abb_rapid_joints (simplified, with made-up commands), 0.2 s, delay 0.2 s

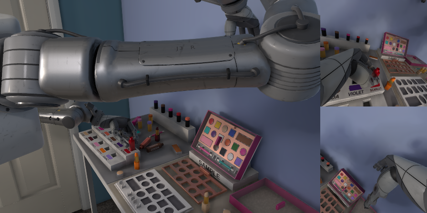R joints 70 68 -38 100 -111 88 -138, 643 -264 422, 0 0 -100, 100 0 0, 104, tips 9 -10 133, 25 112 135, 7 113 135, -11 113 131. L joints 10 45 -48 120 33 -27 68, 496 70 69, -10 -79 -60, -99 15 -3, 11, tips 15 -32 134, 16 -70 136, 7 -49 68, -11 -46 60. Torso joints 791. Camera -79 -683 614, 64 66 -39, 71 -71 -3
T_ROB_R: MoveAbsJ [69.5,67.9,-38.1,99.6,-110.7,88.0,-138.1], v10, fine, tool0;
T_ROB_R: g_MoveTo 103.7;
T_ROB_R: Set_thumb [8.8,-9.9,133.1];
T_ROB_R: Set_index [24.9,112.2,134.9];
T_ROB_R: Set_middle [6.5,112.7,135.3];
T_ROB_R: Set_ring [-11.4,113.1,131.4];
T_ROB_L: MoveAbsJ [10.3,44.6,-47.9,119.5,32.5,-27.2,68.4], v10, fine, tool0;
T_ROB_L: g_MoveTo 11.3;
T_ROB_L: Set_thumb [15.5,-31.9,134.0];
T_ROB_L: Set_index [16.2,-69.9,135.8];
T_ROB_L: Set_middle [7.2,-48.9,67.9];
T_ROB_L: Set_ring [-11.1,-46.3,60.2];
Set_torso [791.1];

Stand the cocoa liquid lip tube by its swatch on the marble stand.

T_ROB_L: MoveAbsJ [10.8,45.3,-47.7,120.8,33.0,-28.1,69.0], v50, fine, tool0;
T_ROB_L: g_MoveTo 20.3;
T_ROB_L: Set_thumb [14.9,-25.1,133.7];
T_ROB_L: Set_index [16.6,-76.3,134.8];
T_ROB_L: Set_middle [6.7,-46.5,79.0];
T_ROB_L: Set_ring [-11.0,-43.6,69.6];
